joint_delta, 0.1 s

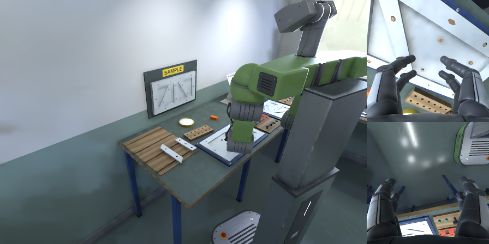R joints 80 -19 90 43 117 151 -53, 150 -601 129, 0 0 -100, 0 100 0, 126, tips 18 -74 147, 18 74 147, -18 74 147, -18 -74 147. L joints -41 1 47 70 105 165 98, 414 -92 81, 0 -1 -100, -67 74 -1, 50, tips 18 32 146, 18 -33 146, -18 -33 146, -18 33 147. Torso joints 685. Base. Camera -414 728 809, 76 -40 -51, -47 -88 0

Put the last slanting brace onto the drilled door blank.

R500501499500501499501500i500500500 L566428572493496499403501t500500500i500500500m500500500r500500500 B500500500
